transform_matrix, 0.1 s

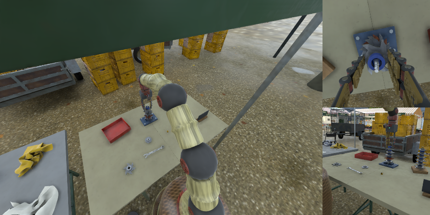R 741 122 175, 1 1 -100, -18 98 0, 48. Base. Camera 59 173 856, 68 -18 -71, -25 -97 0
matrix: -0.984 -0.178 0.006 0.741 -0.178 0.984 0.006 0.122 -0.007 0.004 -1.000 0.175; gripper: 0.048
base: 0.000 0.000 0.000

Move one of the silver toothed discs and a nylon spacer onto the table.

matrix: -0.984 -0.178 0.006 0.740 -0.178 0.984 0.006 0.121 -0.007 0.005 -1.000 0.175; gripper: 0.008
